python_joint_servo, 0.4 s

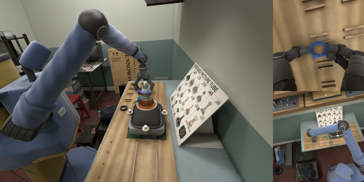R joints 136 -3 -129 92 -58 48 30, 727 112 17, -5 -14 -99, -85 53 -3, 49, tips 0 -37 160, 15 35 161, -15 35 161. Torso joints 330. Base. Camera 546 -787 522, 12 87 -48, 98 -18 -8
arm.servo_j([2.382, -0.054, -2.243, 1.602, -1.017, 0.838, 0.532])
arm.gripper.move(0.049)
arm.move_thumb(0.000, -0.037, 0.160)
arm.move_index(0.015, 0.035, 0.161)
arm.move_middle(-0.015, 0.035, 0.161)
torso.move(0.330)
base.move(0.000, 0.000, 0.000)

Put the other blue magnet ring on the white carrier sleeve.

arm.servo_j([2.379, -0.055, -2.244, 1.605, -1.017, 0.834, 0.534])
arm.gripper.move(0.044)
arm.move_thumb(0.000, -0.033, 0.159)
arm.move_index(0.015, 0.031, 0.160)
arm.move_middle(-0.015, 0.031, 0.161)
